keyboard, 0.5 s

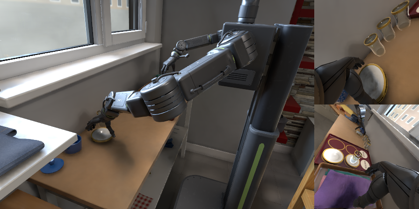R 97 363 1246, 0 100 0, -82 0 -58, 70, tips 13 -2 105, 20 80 106, 6 81 105, -8 34 55, -18 33 50. L -214 482 705, 0 100 0, 88 0 -47, 81, tips 13 19 98, 18 -99 98, 3 -100 99, -11 -101 96, -24 -97 79. Base. Camera 514, 2 43 90, 100 -5 0

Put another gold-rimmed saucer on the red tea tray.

R> x1 L> f4 w1 thumb 0 1 0
